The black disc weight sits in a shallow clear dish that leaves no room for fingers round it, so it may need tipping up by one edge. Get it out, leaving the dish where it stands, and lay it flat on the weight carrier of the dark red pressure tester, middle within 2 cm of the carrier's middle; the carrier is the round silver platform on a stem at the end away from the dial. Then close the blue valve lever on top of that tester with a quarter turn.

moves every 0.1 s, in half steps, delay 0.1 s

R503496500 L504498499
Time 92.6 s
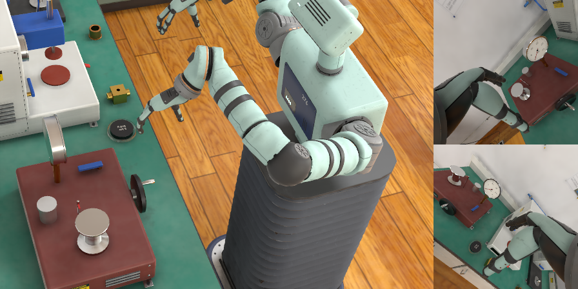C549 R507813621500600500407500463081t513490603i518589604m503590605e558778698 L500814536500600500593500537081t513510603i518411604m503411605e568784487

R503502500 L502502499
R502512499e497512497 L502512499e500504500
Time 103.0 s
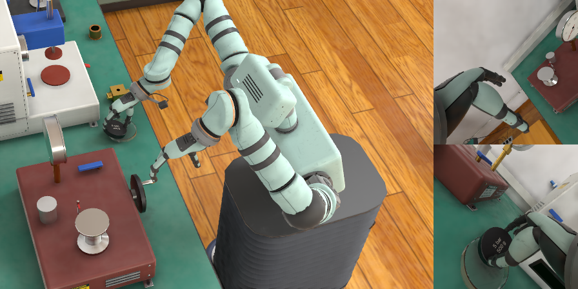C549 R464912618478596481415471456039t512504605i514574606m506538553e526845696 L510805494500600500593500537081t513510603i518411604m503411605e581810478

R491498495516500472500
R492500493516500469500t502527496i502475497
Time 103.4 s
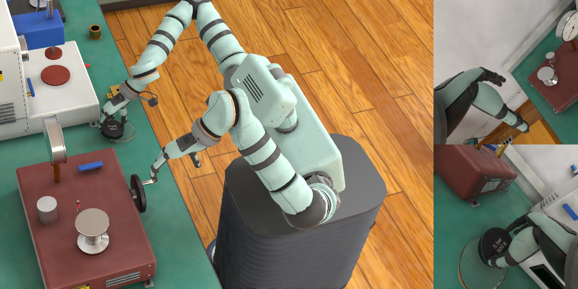C549 R462912617498600491411494454040t513504605i512574605m506538553e519853695 L510805494500600500593500537081t513510603i518411604m503411605e581810478

R499500496509500485500
R502498499
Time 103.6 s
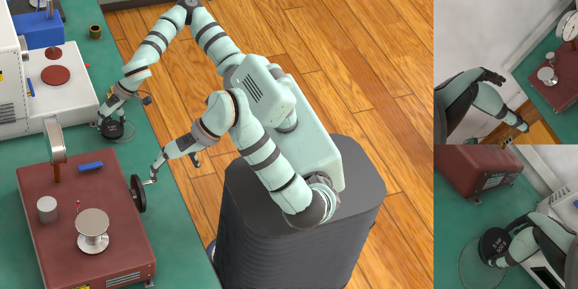C549 R462912617509600497412507454039t512504605i514574606m506538553e515857694 L509805494500600500593500537081t513510603i518411604m503411605e581810478

hold
hold
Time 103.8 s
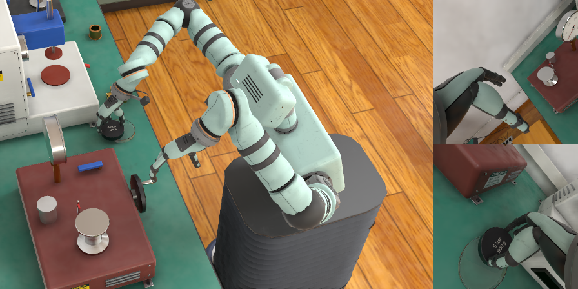C549 R462912616511599498412509454039t512504604i514574606m506538553e514858693 L510805494500600500593500537081t513510603i518411604m503411605e581810478

Rt501518499i500484499
R502498499t500504500i500496500
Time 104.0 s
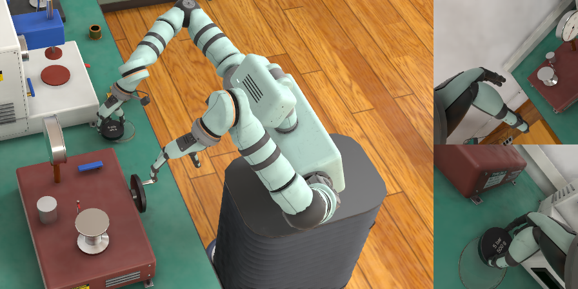C549 R462912616511599498412509454040t512504605i514574606m506538553e514858693 L510805494500600500593500537081t513510603i518411604m503411605e581810478

R502496499t500499500i500501500
R503496500t500499500i500502500
R504496502t500498500i500502500
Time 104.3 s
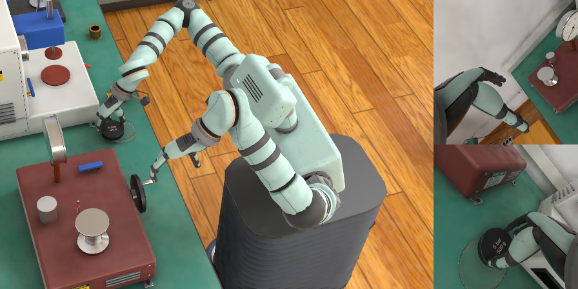C549 R462912616511599498412509454041t512503604i514575606m506538553e514858693 L510805494500600500593500537081t513510603i518411604m503411605e581810478

R505494503t500497500i500502500
R507496502t500492500i500507500m500499502
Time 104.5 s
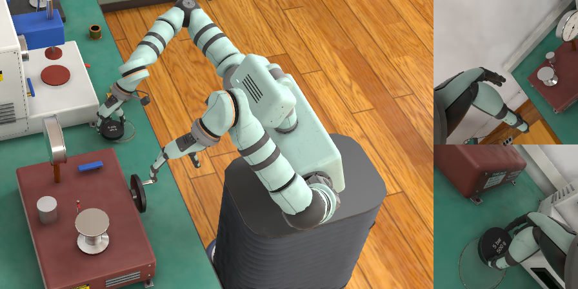C549 R462912617511599498412509454043t512502604i514577606m506538553e514858693 L510805494500600500593500537081t513510603i518411604m503411605e581810478

R507498502498500501500t501493500i500508500m500500505
R505502503497500503500t501496500i499505500m500500505
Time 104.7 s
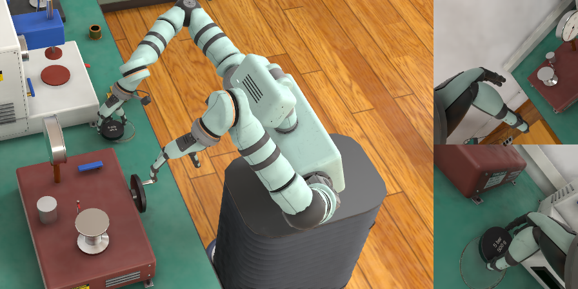C549 R463912617511599498412509454050t512497605i514582606m506537554e515857693 L510805494500600500593500537081t513510603i518411604m503411605e581810478

R504504502497500505500i499500500m500500505
R503504500495500509500i499498500m500499504
